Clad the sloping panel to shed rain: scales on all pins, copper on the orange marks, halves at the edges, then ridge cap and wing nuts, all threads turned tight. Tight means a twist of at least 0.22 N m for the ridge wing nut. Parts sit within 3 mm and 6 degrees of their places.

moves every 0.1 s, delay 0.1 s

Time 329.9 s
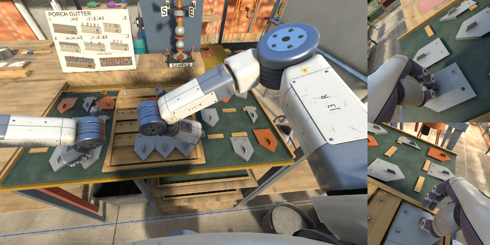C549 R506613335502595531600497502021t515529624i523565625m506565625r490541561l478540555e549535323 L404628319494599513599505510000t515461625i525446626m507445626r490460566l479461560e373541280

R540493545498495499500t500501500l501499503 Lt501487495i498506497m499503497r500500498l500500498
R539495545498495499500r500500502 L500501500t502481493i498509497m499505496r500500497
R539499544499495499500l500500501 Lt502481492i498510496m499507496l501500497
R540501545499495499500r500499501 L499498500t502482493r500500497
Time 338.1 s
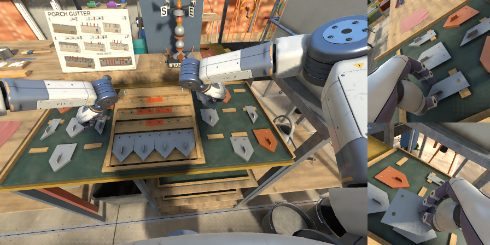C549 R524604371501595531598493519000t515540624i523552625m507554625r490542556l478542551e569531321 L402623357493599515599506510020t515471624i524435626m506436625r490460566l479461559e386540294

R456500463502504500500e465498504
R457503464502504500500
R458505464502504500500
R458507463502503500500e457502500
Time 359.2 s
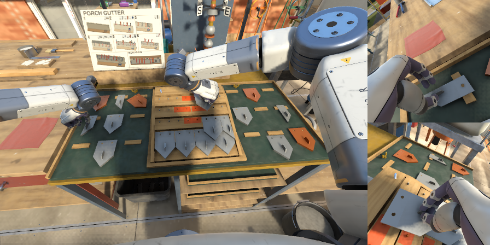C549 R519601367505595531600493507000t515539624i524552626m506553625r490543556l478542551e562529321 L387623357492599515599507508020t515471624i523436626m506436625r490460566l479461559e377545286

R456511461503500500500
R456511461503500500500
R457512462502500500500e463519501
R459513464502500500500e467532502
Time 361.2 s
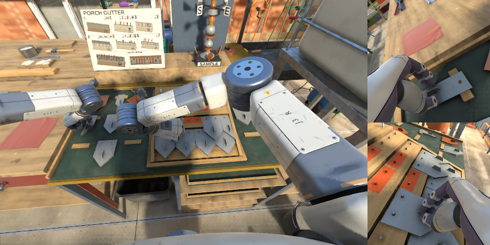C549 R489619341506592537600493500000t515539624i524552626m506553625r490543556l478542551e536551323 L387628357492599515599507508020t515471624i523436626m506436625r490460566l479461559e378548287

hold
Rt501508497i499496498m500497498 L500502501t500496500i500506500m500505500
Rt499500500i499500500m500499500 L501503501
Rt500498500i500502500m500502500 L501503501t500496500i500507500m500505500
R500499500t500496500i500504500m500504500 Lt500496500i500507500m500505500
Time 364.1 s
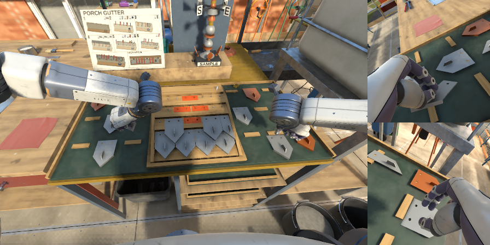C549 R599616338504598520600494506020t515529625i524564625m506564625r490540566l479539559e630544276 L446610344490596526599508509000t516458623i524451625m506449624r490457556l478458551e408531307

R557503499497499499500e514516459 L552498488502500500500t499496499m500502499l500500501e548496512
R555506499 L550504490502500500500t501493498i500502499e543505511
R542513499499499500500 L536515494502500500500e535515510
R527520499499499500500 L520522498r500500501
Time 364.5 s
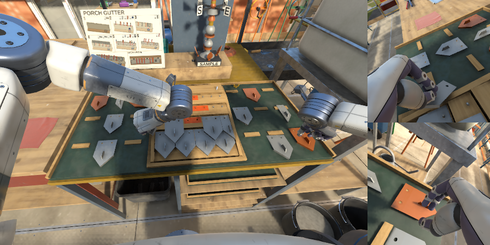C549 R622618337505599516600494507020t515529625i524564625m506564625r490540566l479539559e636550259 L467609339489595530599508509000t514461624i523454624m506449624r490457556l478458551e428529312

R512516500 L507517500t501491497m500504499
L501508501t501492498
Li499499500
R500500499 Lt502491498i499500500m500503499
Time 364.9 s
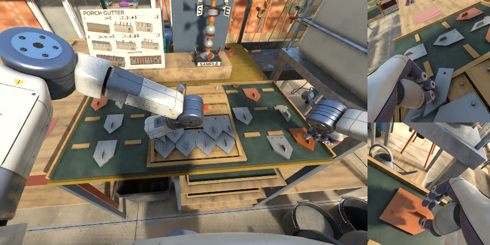C549 R629624336504599515600495508020t515529625i524564625m506564625r490540566l479539559e637551256 L472615339489595531599508510000t514460624i523454624m506450624r490457557l478458551e434534313

Lt502489496i499501499m500504498r500500499
L500497500501495499500t502491497i500499500m500502499r500501500
L500491501501486496500t502499499i500499499m500495500r500502503l501502502
L500488500501477494500t501508500i501487501m501488500r500502507l501503504
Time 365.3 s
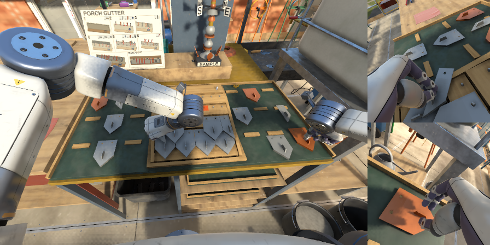C549 R629624337504599515600494508020t515529625i524564625m506564625r490540566l479539559e637551256 L472615339489594531599508512000t514459624i523453625m507450625r490457557l478458551e434534314

L501488500501473493500t501511500i502484501m500487500r500501505l500501504
L502492500501471493500i502486501l500501503
L502493500501471493500i500492500m499496501r500500502
L502496500501470492500l501500502
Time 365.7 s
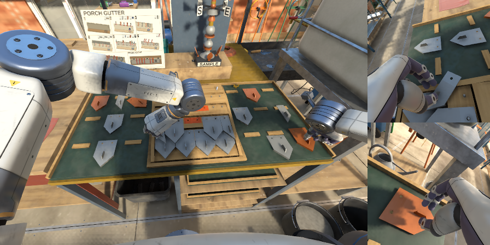C549 R629624336504599515600494508020t515529625i524564625m506564625r490540566l479539559e637551256 L472611339487595528589499545016t515469624i524439626m507437625r490459562l478461556e432535314

L501499500502471492500r500500502l501500502
L500505501501474493500r500500502
L500512501501481495500l500500502
L500515500500489497500
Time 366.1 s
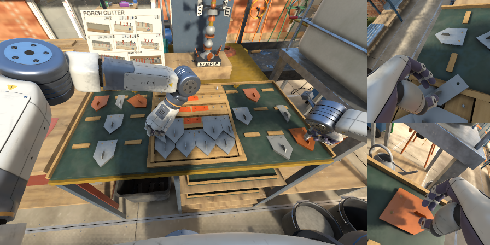C549 R629624336504599515600494508020t515529625i524564625m506564625r490540566l479539559e637551256 L473610339487596525564489576020t515471624i523436626m506436625r490459565l479461558e429539314

hold
hold
hold
L500508500
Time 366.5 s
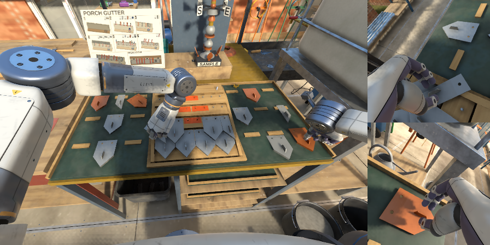C549 R629624336504599515600494508020t515529625i524564625m506564625r490540566l479539559e637551256 L473614339487596523556488582020t515471624i523436626m506436625r490459566l479461559e428542314

L500515501
L500513501
L501505501
hold
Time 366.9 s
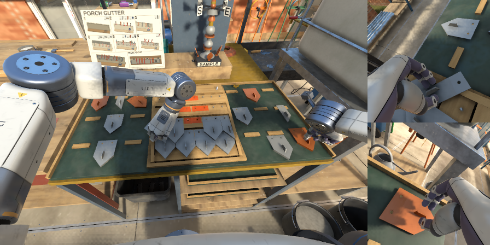C549 R629624336504599515600494508020t515529625i524564625m506564625r490540566l479539559e637551256 L473618339487596523556488582020t515471624i523436626m506436625r490459566l479461559e428544314

hold
hold
L500502499t500496501i500506500m500505500
L500503499501501501500
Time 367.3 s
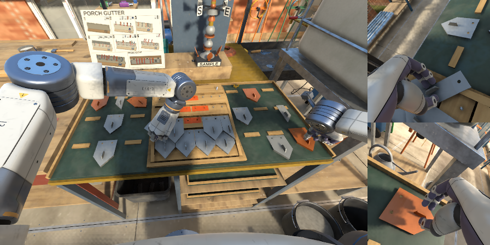C549 R629624337504599515600494508020t515529625i524564625m506564625r490540566l479539559e637551256 L473618339487596523556488582020t515471624i523436626m506436625r490459566l479461559e428544315

Lt500495500i500506500m500506500
Lt500494500i500506500m500505500
L500501500t500494500i500506500m500505500
Lt500495500i500506500m500505500
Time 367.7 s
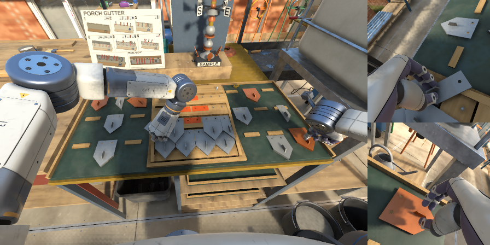C549 R629624337504599515600494508020t515529625i524564625m506564625r490540566l479539559e637551257 L473619339486596524557487581006t515465625i524444626m506444625r490459566l479461559e429544315

Lt500494499i500502499m500505500
Li499504498m500501499
Lt501489496i499506497m500503497r500500498l500500498
Lt502483493i498509497m499506496r500500497l501500497
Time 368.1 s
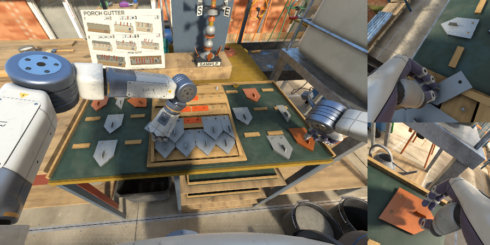C549 R629624337504599515600494508020t515529625i524564625m506564625r490540566l479539559e637551257 L473619338486596524557488581000t515462625i524447626m506446625r490459566l479461559e429544315

Lt502483493
Li497510497m499507497r500500497l501499497
Li497510496r500500497
L500499500l500500498
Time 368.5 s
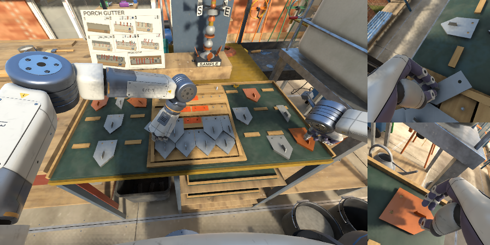C549 R629624337504599515600494508020t515529625i524564625m506564625r490540566l479539559e637551256 L473619339486596524557488581000t515460624i524447626m506447625r490459562l479460556e429544315

L501490500r500500497l500500498
L501480500500501500500
L500476500499506501500r500499497l500499498
L499478499498513503500
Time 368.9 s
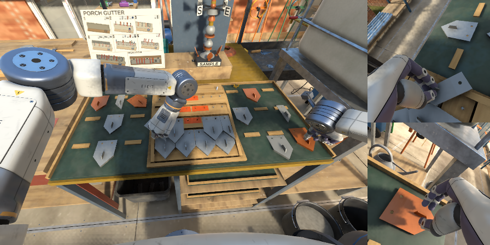C549 R629624336504599515600494508020t515529625i524564625m506564625r490540566l479539559e637551256 L473613338487596524559488580000t515460624i523448626m506447625r490459558l479460553e428541314

L499487499498520505500
L499494499499525506500r499499499l500499499e509486499
L499499499499527507500e514480498
L498499499499527507500e513478497
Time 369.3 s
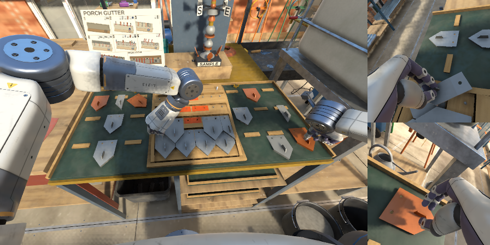C549 R629624336504599515600494508020t515529625i524564625m506564625r490540566l479539559e637551256 L473609338487596526579494561000t515460624i523448626m506447625r490458557l478459552e430537314

L498500499499527507500
L498500499499527507500
L498501499499526507500
L498504500500524506500
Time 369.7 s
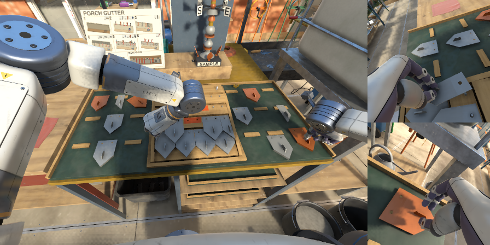C549 R629624337504599515600494508020t515529625i524564625m506564625r490540566l479539559e637551256 L472609338488595529596503527000t515460624i523448626m506447625r490458557l478458551e433530313

L499512501500516504500
L500518502
L500514502
hold
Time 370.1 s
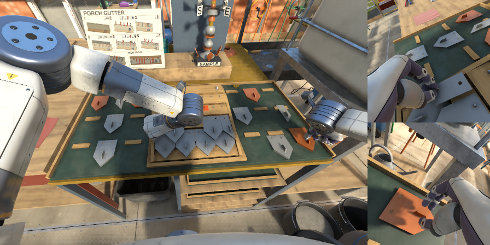C549 R629624337504599515600494508020t515529625i524564625m506564625r490540566l479539559e637551256 L472614339490594531599508509000t515460624i523448626m506447625r490458557l478458551e435530313

L500501501
hold
hold
R500503502 L499502501498499498500
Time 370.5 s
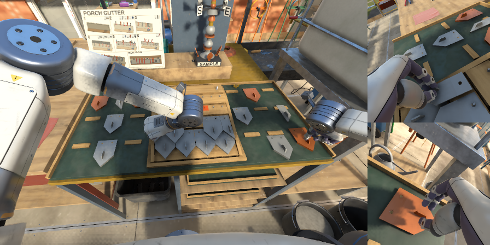C549 R629624337504599515600494508020t515529625i524564625m506564625r490540566l479539559e637551256 L472615339490594531599508509000t515460624i523448626m506447625r490458557l478458551e435531313

R501506503499501499500 L498505503497498497500
R501507502 L498507504497498498500
R500506501 L499507503
R500506500 L500507501
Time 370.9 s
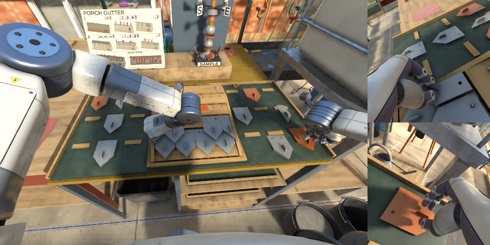C549 R630626337505599514600494507020t515529625i524564625m506564625r490540566l479539559e637551258 L471618340491596528599506511000t515460624i523448626m506447625r490458557l478458551e434533313

R500505500 L501507500
R500503500
R500501500
hold
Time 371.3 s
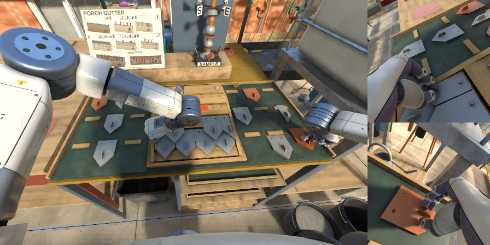C549 R629628337505599514600494507020t515529625i524564625m506564625r490540566l479539559e636551259 L471619340491596528599506511000t515461624i523448626m506447625r490458557l478458551e434534314

hold
R500502500500499501500t500507500i500495500m500496501 Lt501491497i499504498m500503498
R500504501 Lt499500500i500501500m500501500
Rt500507499i500494500m500495500 Lt500502500i500498500m500498500
Rt500507500i500494500m500494500 L500499500t500504500i500496500m500496500
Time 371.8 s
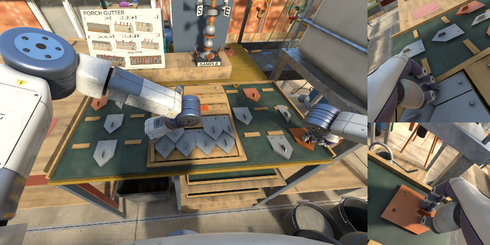C549 R629628337504599515600494508011t514534625i524560626m506561626r490540566l479539559e636551259 L472619340491596528599506511000t514462624i523447626m506447625r490458557l478458551e434534314

Ri500494500m500494500 L500492501t500509500i500488500m500489500r500500502l500501501
Rt500505500i500494500m500495500 L498483502t501510500i500489500r500500504l500501504
Rt501502500i500495500m500494500 L486477509t501506500i500493500m500494501r500501503l500501503
Rt501506498i499497499m500498499 L472478518499500500500t500501500r500503504l501502503
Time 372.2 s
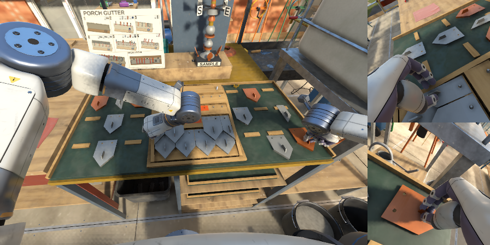C549 R629628337505599514600494508001t514539625i525554626m506555626r490540566l479539559e636551259 L471615341491596528599506511020t515471624i523436626m506436625r490458559l478459554e433532313

Rt501513495i498494497m499497498r500500498l500500499 L460485526t500499500r500502504l501502503
Rt502520492i497492496m499495496r500500497l500500497 L455493529499500500500l501501503
Rt502520492i498493496m499494496 L453499530499500500500r500500502e471496491
R500499500i498493496r500500497l501501497 L453503531498501500500r500500502l500500502e474499492
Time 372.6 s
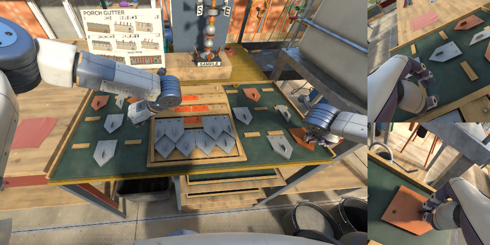C549 R630628337505599514600494508000t514540625i523552626m506554625r490540564l479539557e637551259 L455610351492596527599506511020t515471624i523436626m506436626r490460564l479461557e422528310

R501490499r500500497 L453505530
R498480500t503518493i498491496m500493497l501501498 L453506530499501500500
R482474501501500500500r500500497l500500498 L452506530499500500500r500499501
R464474501502500500500 L452506529499500500500
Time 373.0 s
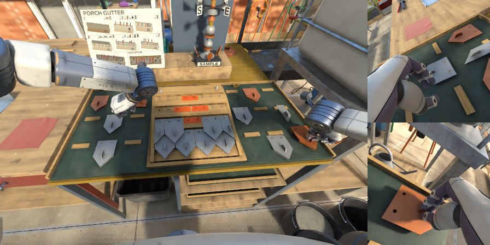C549 R629624337504599514600494508000t514541624i524554626m506555625r490540561l479540555e636551258 L436612363492597524599506510020t515471624i523436626m506436626r490460565l478462559e411528307

R449479502502500500500r500501497l500500498 L453506530499500500500e480517495
R444486502502500500500 L453506530499501500500e482519496
R441491501502500500500 L452507530
R441492501503500500500t502517494r499501498l500501499 L453506530499501500500e491518499
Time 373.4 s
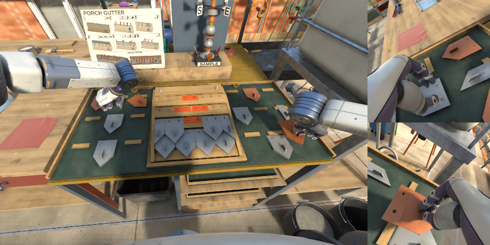C549 R606615338505598518600494507000t514541624i524554626m506555625r490541558l479540552e633548269 L414614377493597522599506509020t515471624i523436626m506436626r490460566l478461559e403536305

R441491501503500500500 L454505530e493522500
R441490501502500500500 L453505530499500500500
R441490501502500500500 L453506530499500500500
R441491502502500500500i498490496r500501499l500501499e463488548 L456508529
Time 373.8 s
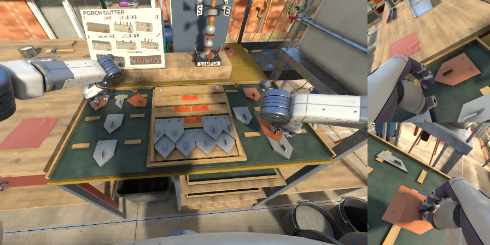C549 R585612338505598521600493507000t514542625i524554626m506555625r490542556l478541551e626545284 L398616387493598520599506508020t515471624i523436626m506436626r490460566l478461559e401542305

R441492502502500501500e454478548 L467515523
R441493501502500500500e447471546 L480521515
R441495501503500500500e443472541 L491518507500500500500
R440497501e440475536
